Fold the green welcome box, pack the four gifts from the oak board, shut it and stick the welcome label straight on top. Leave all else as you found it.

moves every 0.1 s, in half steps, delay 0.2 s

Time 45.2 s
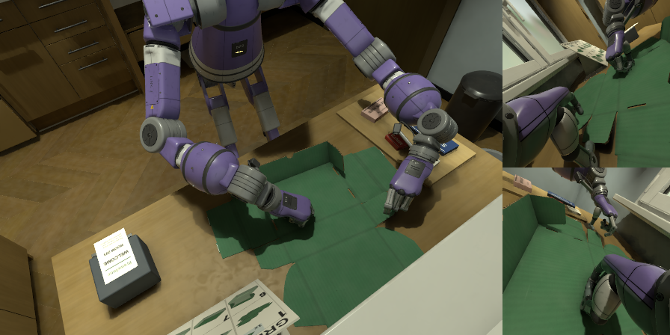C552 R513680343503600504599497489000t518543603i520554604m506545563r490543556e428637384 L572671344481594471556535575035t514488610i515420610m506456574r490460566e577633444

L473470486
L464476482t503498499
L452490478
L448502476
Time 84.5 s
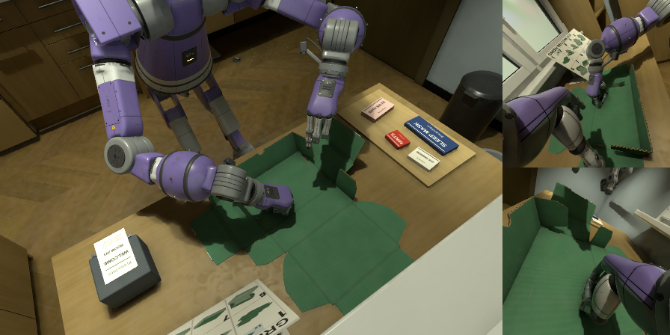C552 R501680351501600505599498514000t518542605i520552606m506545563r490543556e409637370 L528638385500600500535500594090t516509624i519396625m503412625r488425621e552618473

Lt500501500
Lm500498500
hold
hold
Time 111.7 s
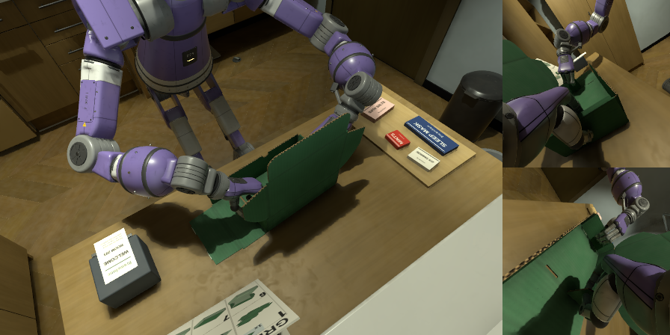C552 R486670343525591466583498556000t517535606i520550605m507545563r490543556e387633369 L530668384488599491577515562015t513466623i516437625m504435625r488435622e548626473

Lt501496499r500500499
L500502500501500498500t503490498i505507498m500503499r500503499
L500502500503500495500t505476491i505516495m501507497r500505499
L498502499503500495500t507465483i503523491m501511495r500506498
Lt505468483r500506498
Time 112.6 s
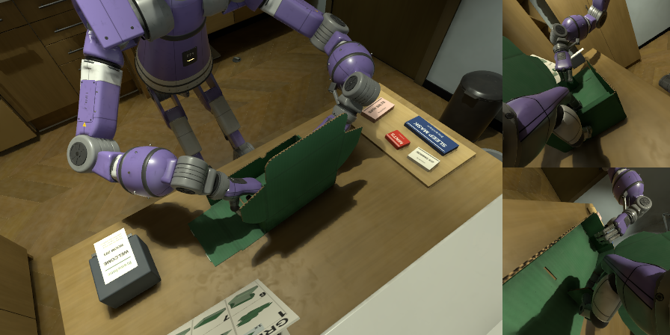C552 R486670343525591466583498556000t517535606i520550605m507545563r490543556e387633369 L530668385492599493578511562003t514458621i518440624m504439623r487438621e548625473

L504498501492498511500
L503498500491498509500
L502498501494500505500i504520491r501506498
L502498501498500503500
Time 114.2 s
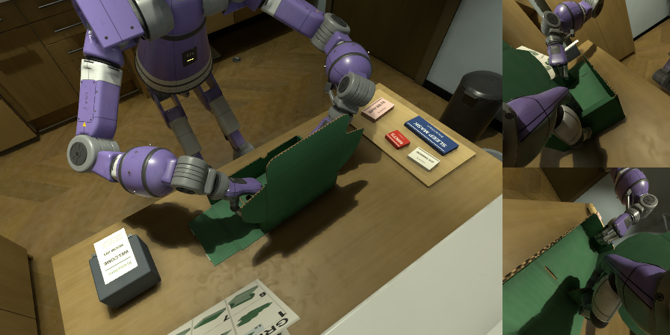C552 R486670343525591465583499556000t517535606i520550605m507545563r490543556e387633369 L530669384503600502579496562003t513460621i517442623m503441623r488440621e548623468

L496536502515500486500e495498479
L498538503514500488500
L498538506514500488500
L500538507511500491500i497513495
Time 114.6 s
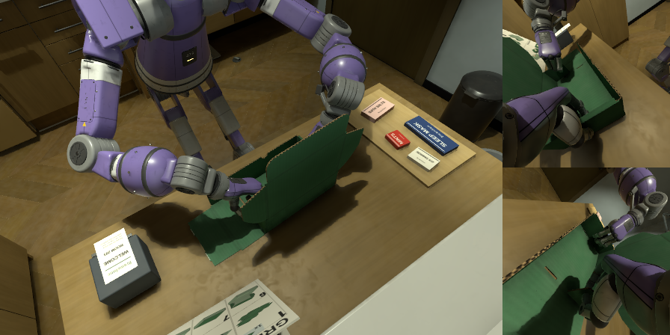C552 R486670343525590465583498556000t517535606i520550605m507545563r490543556e388633369 L530670383517598512576480561004t515462622i523445622m505443622r488442620e548621462

hold
hold
hold
hold
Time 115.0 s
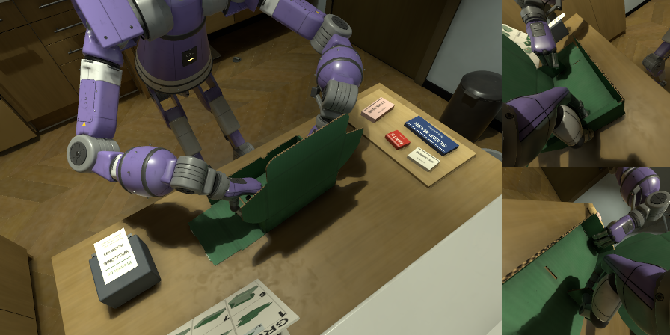C552 R486670343525590465583498556000t517535606i520550605m507545563r490543556e388633369 L529670383523596516575472560004t515464623i521447621m505443622r488443619e547620459

L503538507
L503544507
hold
L501534508
hold
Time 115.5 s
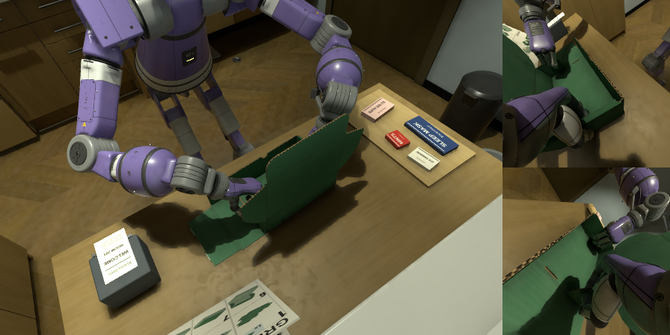C552 R486670343525590466583498556000t517535606i520550605m507545563r490543556e388633369 L529672383523596516575472560004t514464623i520446622m505443622r488443619e547621460

hold
L503520510501500506500
L503510510495500514500
L506506509489502519500
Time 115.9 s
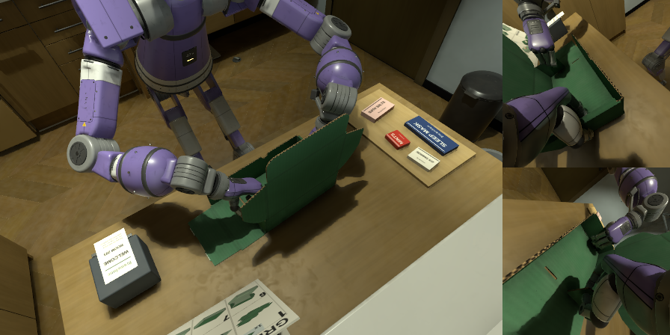C552 R486670343525591466583498556000t517535606i520550605m507545563r490543556e387633369 L529672383521596516575473560004t514463623i520446622m505443622r488443620e547621460

L506500509483502525500
L505500511482500526500i500516493r500503499
L506500509479500527500t505469483i500517492m500507497
L507498505480500525500
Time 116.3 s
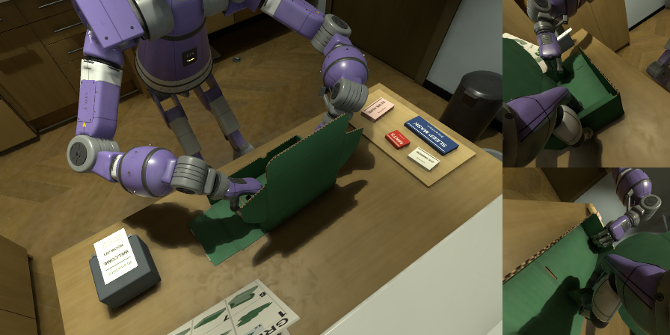C552 R486670343525591466583498556000t517535606i520550605m507545563r490543556e387633369 L530672384508599507578490561004t514461622i520443623m505441623r488441620e548622465

L507498505481498523500
L505498503483498520500t504470484i496519491m500508496r500505499
L505500503485500518500
hold
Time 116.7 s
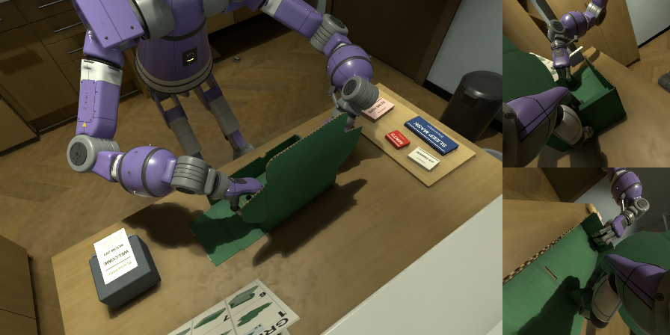C552 R486670343525591466583498556000t517535606i520549605m507545563r490543556e387633369 L530671385490599493578512562003t516460622i524443624m504441624r488440621e547626472

Lt503472485i497520490r501508497
hold
hold
L500502497505500493500
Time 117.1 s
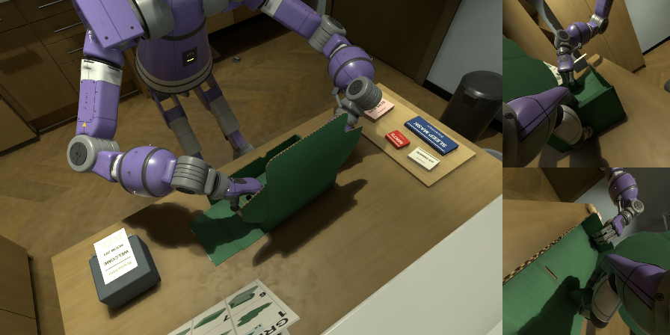C552 R486670343525591466583498556000t517535606i520549605m507545563r490543556e387633369 L530671385484598488577520561003t514459621i518442624m504441624r487439622e546627474

L498504496510500485500
L495504497515498482500
L495506497515498482500
L495512497517500480500
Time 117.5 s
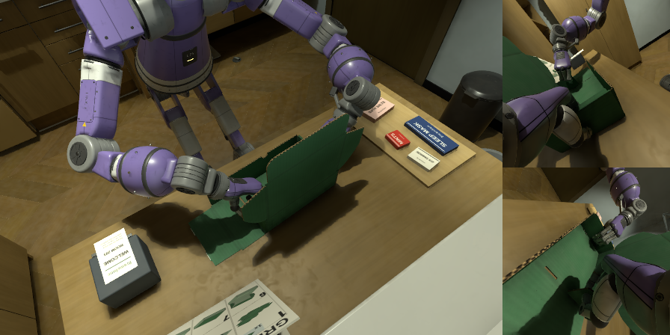C552 R486670343525591466583498556000t517535606i520549605m507545563r490543556e387633369 L530672384493600494578509561003t513460622i516443623m504441624r488440621e547626472

L495518497519500477500
L497522498519498477500
L496526499518498478500e500490473
L497530500517500483500t507467482i503515494m500504498r500503499
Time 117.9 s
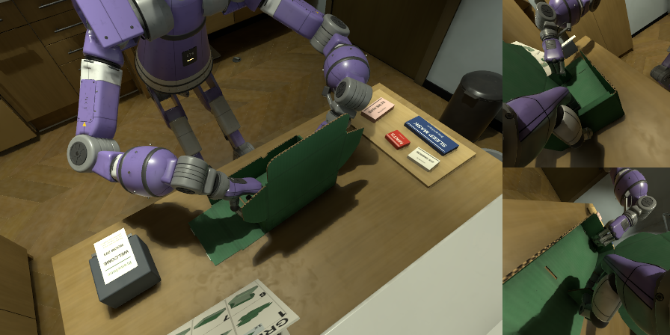C552 R486670343525591466583498556000t517535606i520549605m507545563r490543556e387633369 L530672384506600504578492562003t513462622i517444622m504443622r488442620e547624468

L499530502516500484500
L500532503515500486500
L499532504512500489500
L499532504509500494500
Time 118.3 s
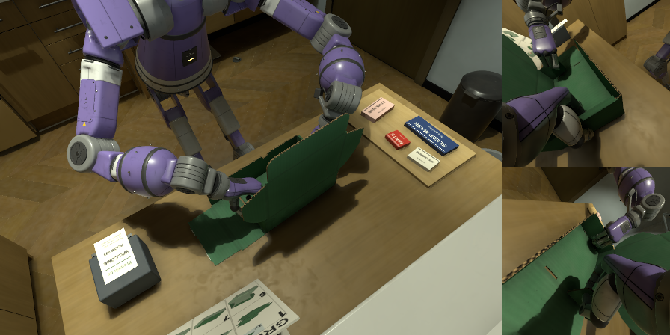C552 R486670343525591466583498556000t517535606i520550605m507545563r490543556e388633369 L529672383519597513576477560004t515463623i520446622m504443622r488444620e548621462

L501530506
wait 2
R501502498
hold
R501502498500500500500
hold
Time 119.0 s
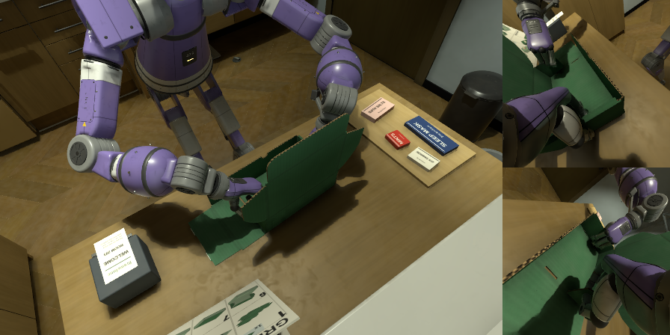C552 R486670343525591466583499556000t517535606i520549605m507545563r490543556e388633368 L529673383523596516575472560004t515464623i520446622m504444621r488444620e547621460

Rt502512494i503488490 L503528507502500504500
Rt500502499i500498498 L503524510495500511500
Rt500499500i500501500 L505520511489500519500
Rt500498500i500502500 L505516511487500522500
Rt500498500i500502500 L504514508488500521500
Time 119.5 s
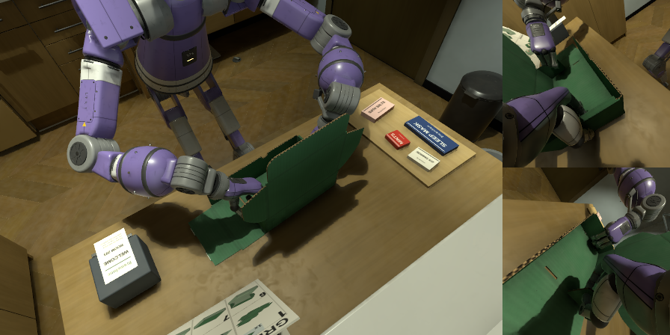C552 R486670343525591466583498556000t517535606i520550605m507545563r490543556e387633369 L530672383516598511577480561004t515463622i520446622m504443622r488443620e548622463

Rt500497500i499503500 L504514508490500515500
R500490500t500493500i498510501m500500502r500499503 L501514506493500510500
R498464503t500489501i498516502m500498508r500498506
R495436507t499486501i497519502m500497507r500497507 L499514504
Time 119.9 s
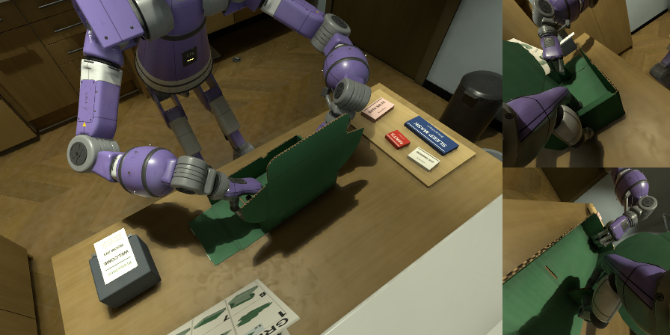C552 R486669343525591466583499556004t517531606i519555606m507545563r490543557e387633368 L530672384505600503578494562004t515462622i520444623m504442622r488442621e548623468

R494414508502500501500t498485506i497519503m500499508r500498506 Lt505468483i499516493m501506498
R496410512503502500500t498489505i498513503m500500505
R502426521504508498500t499495501r500500502
R508448530508516496500
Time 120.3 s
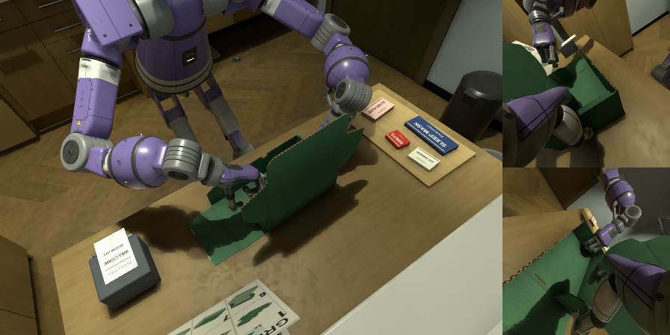C552 R485653345525591466583498555031t515514611i516578609m507543572r490540564e387628365 L530672384504600503579495562004t514462622i518444623m504442623r488442621e548623468

R516476540512524494500t500501498m500500501r500500501
R519496550514530490500
R521506554515532489500
R521508554515532489500
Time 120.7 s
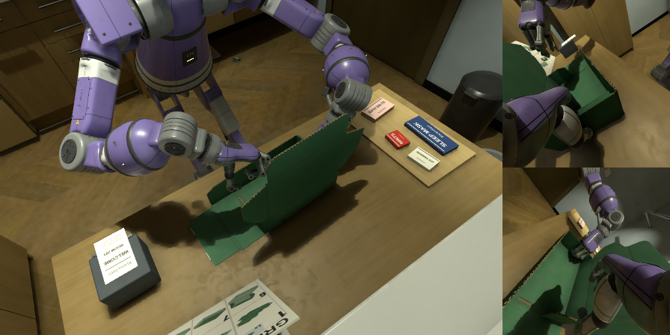C552 R488647354524592469591491541033t515513610i515580610m507543574r490540566e387630366 L530672384504600503579495562004t514462622i517444623m505442623r487442621e548624468

R524508553515532489500
R524508556515532489500 Li503517492m500506497
R524508556517534490500
R523510555516534492500
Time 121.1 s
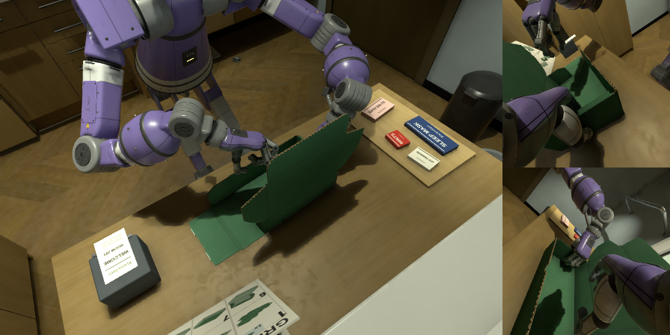C552 R491648364524593473596481520033t515513609i515580610m507543574r490540566e389636370 L530672384504600503579495562004t514462622i517444623m505442623r487442621e548624468

R521508554514532490500 Lt505469484i498516493
R520508555514532490500
R521508554514532490500
R524508556515534489500
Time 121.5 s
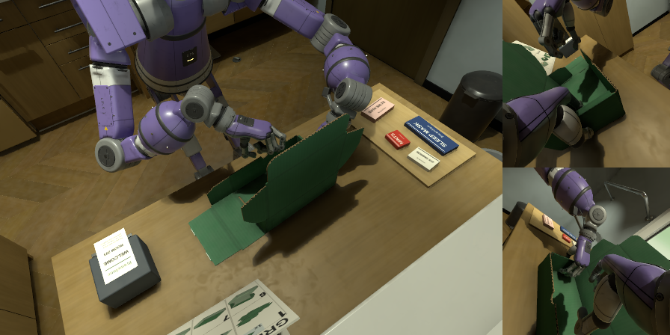C552 R496649375525594477596473494033t515513609i515580610m507543574r490540566e395646380 L530672384504600503578495562004t514462622i520444623m504442623r488442621e548623468

R525508554515534489500 Lt507469484i502517492
R526510553514532490500
R533514550511528491500e539524559
R541518546509522494500e538512536
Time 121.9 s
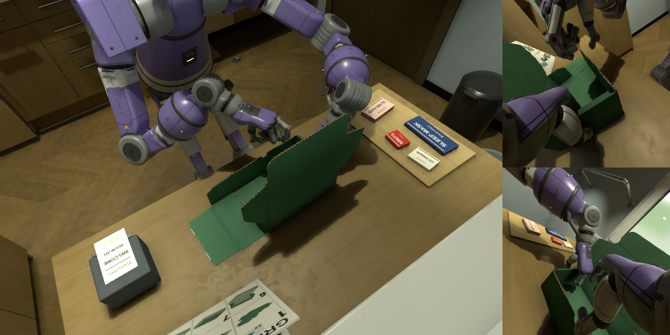C552 R502651389528594482588467465033t515513609i515580610m507543574r490540566e405656398 L530672384504600503579495562004t513462622i516444623m504442623r487442621e548624468

R552526537505514496500e542506527
R553530525502508497500e537504524
R543532515e523504519
R526528508e509502511
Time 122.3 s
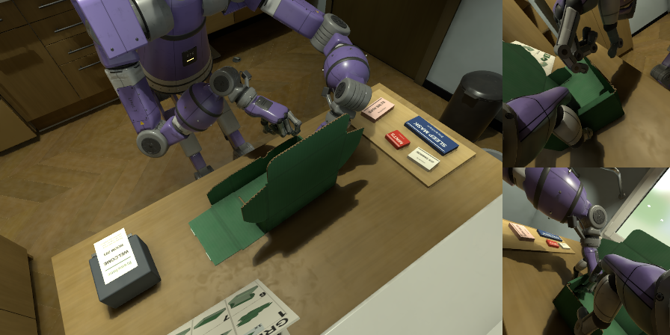C552 R511656397529594483582466453033t515513609i515580610m507543574r490540566e414658404 L530672384504600503579495562004t514462622i516444623m504442623r487442621e548624468

R510520502e498500506 Li503518492
R504514501
hold
Li500516492
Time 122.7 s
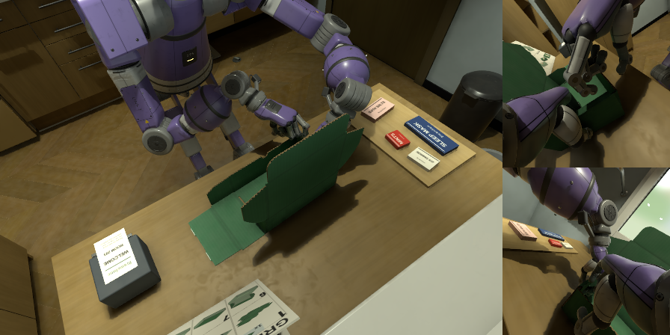C552 R515660398530594483581466453033t515513609i515580610m507543574r490540566e415659406 L530672384505600503579495562004t514462622i519444623m504442623r488442621e548624468

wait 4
R500500500
R499500502
hold
hold
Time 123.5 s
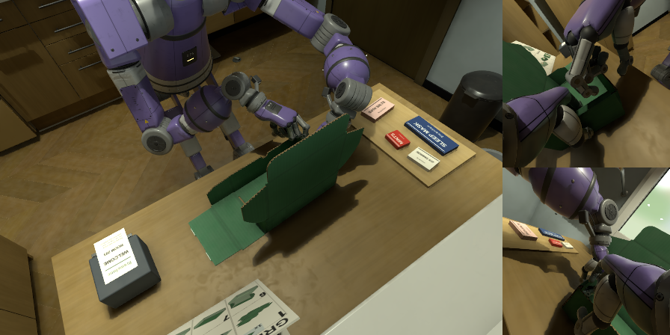C552 R515660398530594483582466453033t515513609i515580610m507543574r490540566e414659406 L530672384505600502578495562004t515462622i520444623m504442623r488442621e548624468

hold
R504504498
R506510495
R505512496
R501514498
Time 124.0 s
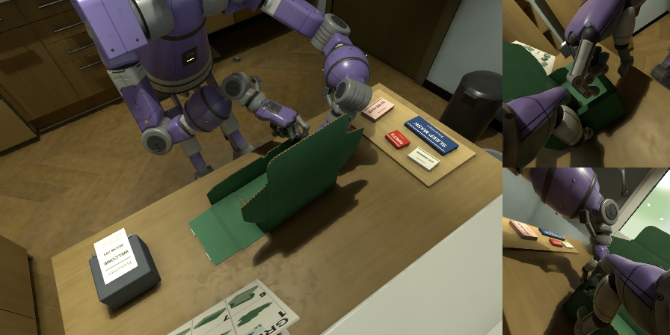C552 R515661398530594483582466453033t515513609i515580610m507543574r490540566e414659406 L530672384505600502578495562004t515462622i520444623m504442623r488442621e548624468

R500516500
R500520500i500500501
R500524500
R500526500 Lt506470485m500507497r500505498
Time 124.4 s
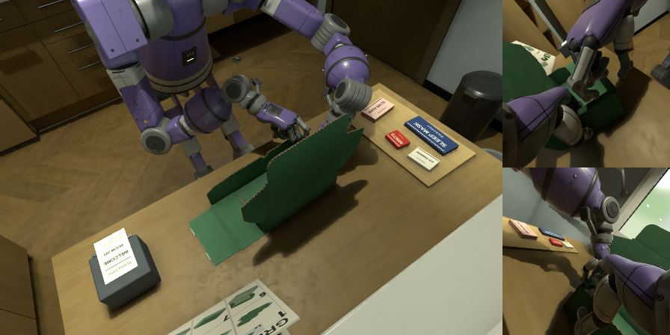C552 R515662397531593483581464453033t515513609i515581609m507543574r490540566e413659407 L530672384505600502578495562004t515462622i520444623m504442623r488442621e548623468

R500530500
R500532500i500499503
Ri500498504
R500530497
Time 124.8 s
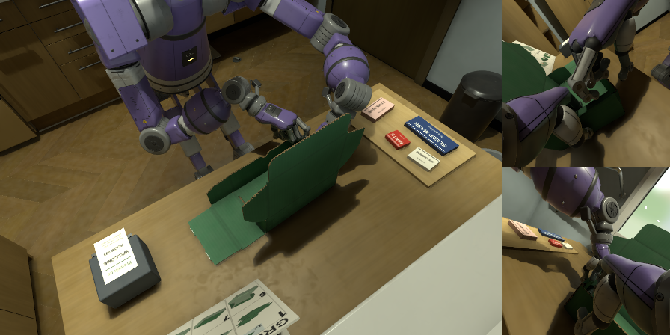C552 R516663398533593482580462454034t515513610i515582608m507543574r490540566e412659407 L530672384505600502578495562004t515462622i520444623m504442623r487442621e548624468

Ri500497505
Ri500497506
Lt506473487i500514494m500506497
Ri500497506 Lt505480492i500510497m500504498r501503499
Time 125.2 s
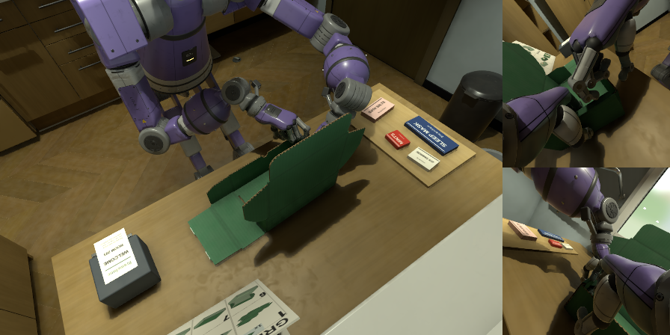C552 R516663398534592482580462454034t515513610i515582608m507543574r490540566e412659407 L530672384505600502578495562004t514462622i520444623m504442623r487442621e548624468

Lt504486495i500506498m500502499
Ri500497505 Lt503489497i500504499m500501499r501502499
Ri500497505 Lt503492498i500503499m500501499
Lt503494499m500500499r500501500
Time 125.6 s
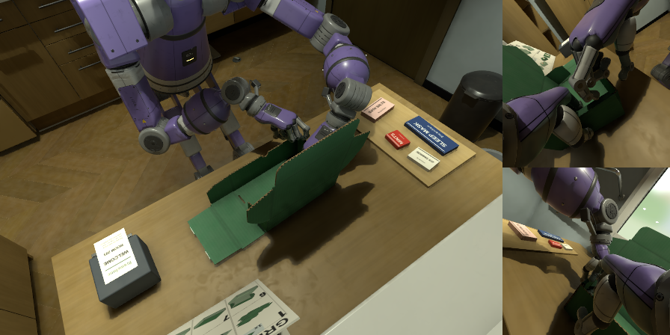C552 R516663398534592482580461454034t515513610i515581610m507543574r490540566e412659407 L530672384505600503578495562005t515463622i521443623m504442623r488441621e548624468

Lt503494499i500502499m501500500
Ri500497504 Li500503500m500501501
hold
Lt502494498
hold
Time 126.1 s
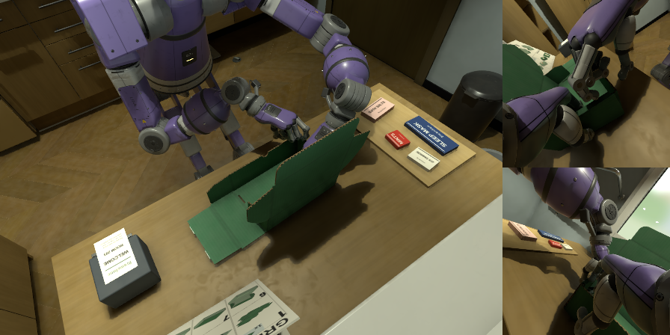C552 R516663398534592482580461454033t515513610i515581611m507543574r490540566e412659407 L530673384505600503578495562006t515463623i521443624m504441623r488441621e548624468

Li499504499
hold
Ri500497503 L503502500500500500500
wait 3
Lt502492498i500505498m500502499
Re502504514 Lt503480493i500512495m501506498r500503499
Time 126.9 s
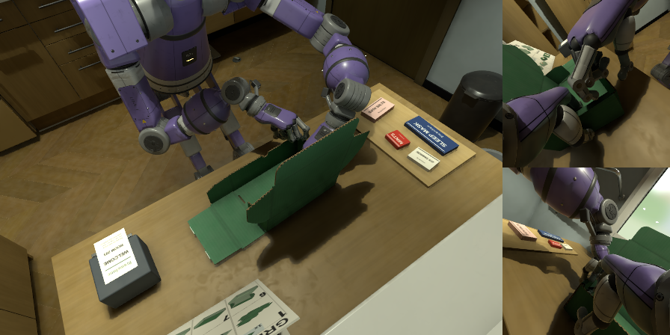C552 R516663398534592482580461454033t515513610i515580611m507543574r490540566e412659407 L530673384505600502578495562006t515464623i521443625m504441624r488441621e548624468

Re503508534 Lt505468485i499519491m501509496r500505498
Re504508547 Lt504470486i499517492
R500520500 Lt501488495i498507497m500503498r500502499
R500504500i500498503 Lt500501500i498499500m499499500r500499500
R500490500503500510500 Lt500502500i499498500m499498500r500498500
